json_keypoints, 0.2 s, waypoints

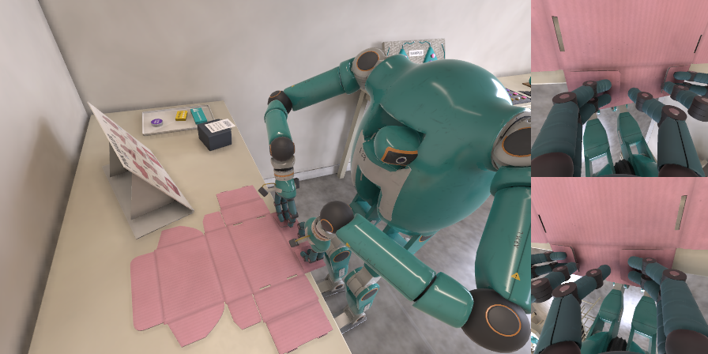R 370 -50 33, 0 35 -94, 0 -94 -35, 24, tips 0 -21 146, 12 20 147, -12 20 147. L 367 57 32, 0 -35 -94, -1 -94 35, 23, tips 0 21 146, 12 -19 146, -12 -19 147. Base. Camera 677 429 699, -32 -68 -66, -92 38 4
{"right": {"points": [370.6, -91.6, 145.1, 370.1, -29.1, 40.4, 370.2, -70.0, 25.1], "thumb": [0.0, -21.0, 145.5], "index": [11.5, 19.8, 146.5], "middle": [-11.5, 19.7, 146.6]}, "left": {"points": [366.7, 98.9, 144.5, 366.7, 36.6, 39.8, 367.0, 76.9, 24.6], "thumb": [0.0, 20.8, 145.5], "index": [11.5, -19.5, 146.4], "middle": [-11.5, -19.3, 146.5]}, "base": [0.0, 0.0, 0.000]}

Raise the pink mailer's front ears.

{"right": {"points": [370.3, -94.4, 150.2, 369.8, -30.2, 46.4, 370.0, -71.5, 30.3], "thumb": [0.0, -20.6, 146.2], "index": [11.5, 20.9, 147.4], "middle": [-11.5, 19.6, 147.0]}, "left": {"points": [366.5, 101.9, 148.4, 366.3, 37.3, 45.0, 366.6, 77.9, 28.8], "thumb": [0.0, 20.9, 145.5], "index": [11.5, -20.3, 147.5], "middle": [-11.5, -19.4, 146.9]}, "base": [0.1, -0.2, 0.000]}
